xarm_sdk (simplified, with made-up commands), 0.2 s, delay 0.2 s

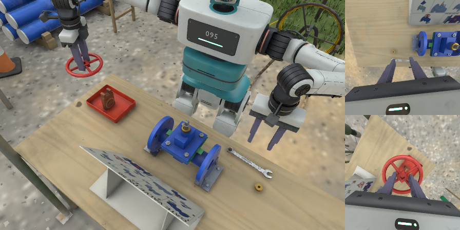R 419 -412 312, 0 0 -100, -92 -39 0, 45. L 419 307 314, 0 0 -100, 4 -100 0, 50. Base. Camera 931 264 962, -55 -29 -78, -50 87 3
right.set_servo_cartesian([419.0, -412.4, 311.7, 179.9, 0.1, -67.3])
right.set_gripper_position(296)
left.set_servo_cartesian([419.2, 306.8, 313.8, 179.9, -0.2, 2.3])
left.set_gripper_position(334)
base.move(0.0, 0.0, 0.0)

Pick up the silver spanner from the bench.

right.set_servo_cartesian([418.6, -412.0, 313.4, 179.9, 0.0, -67.3])
right.set_gripper_position(229)
left.set_servo_cartesian([396.3, 308.3, 261.4, 180.0, -0.2, 52.7])
left.set_gripper_position(281)
base.move(-0.1, 0.0, 0.0)
